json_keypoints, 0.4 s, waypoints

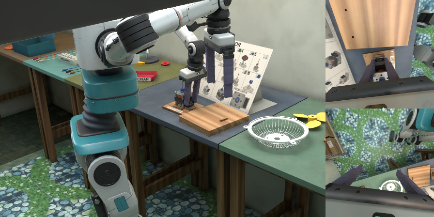R 331 -386 319, 0 0 -100, 0 100 0, 128. L 405 161 49, -9 19 -98, -91 -42 0, 36. Base. Camera -112 -1522 771, 21 90 -39, 97 -25 -6
{"right": {"points": [330.4, -386.0, 439.4, 330.7, -459.9, 319.3, 330.4, -311.9, 319.5]}, "left": {"points": [416.7, 138.0, 166.4, 380.2, 149.1, 49.3, 430.8, 172.8, 49.1]}, "base": [0.0, 0.0, 0.000]}

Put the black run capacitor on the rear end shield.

{"right": {"points": [330.5, -386.1, 439.4, 330.7, -460.0, 319.3, 330.4, -312.0, 319.4]}, "left": {"points": [414.6, 137.4, 160.7, 394.7, 156.2, 43.4, 413.3, 164.8, 43.4]}, "base": [0.1, -0.1, 0.000]}
